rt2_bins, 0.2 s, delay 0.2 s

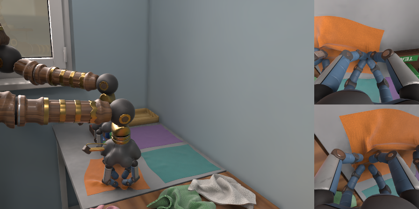R 409 -315 801, 12 21 -97, 95 26 17, 27, tips 0 -26 175, 21 0 173, 0 20 174, -20 0 173. L 456 -162 824, -2 -5 -100, -38 92 -4, 7, tips 0 14 177, 11 1 176, 0 -12 177, -13 0 176. Base. Camera -47 -1023 1341, 63 72 -30, 76 -65 3

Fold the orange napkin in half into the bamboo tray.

0 128 127 127 125 129 128 232 128 129 127 126 128 128 128 127 127 129 128 128 128 128 128 128 128 128 255 128 128 128 128 128 128 128 128 128 128 128 128 128 128 128
